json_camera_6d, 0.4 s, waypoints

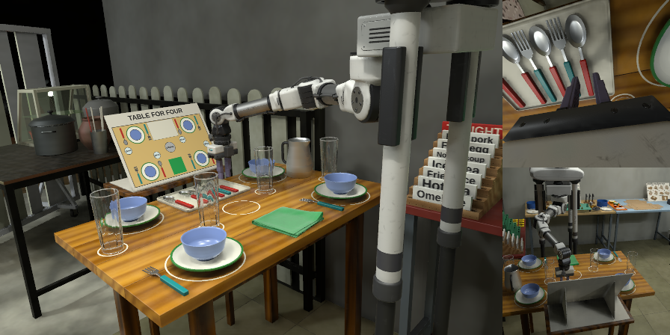R -101 27 1484, 5 96 26, 70 -22 67, 25. Base. Camera 1216, -5 -96 -27
{"arm": {"position": [-0.101, 0.027, 1.484], "rotation": [-0.708, -0.153, 0.690, 0.705, -0.220, 0.674], "gripper": 0.025}, "base": [0.000, 0.000, 0.000]}

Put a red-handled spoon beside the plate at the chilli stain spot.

{"arm": {"position": [-0.100, 0.068, 1.494], "rotation": [-0.708, -0.153, 0.690, 0.705, -0.220, 0.675], "gripper": 0.025}, "base": [0.000, 0.000, 0.000]}
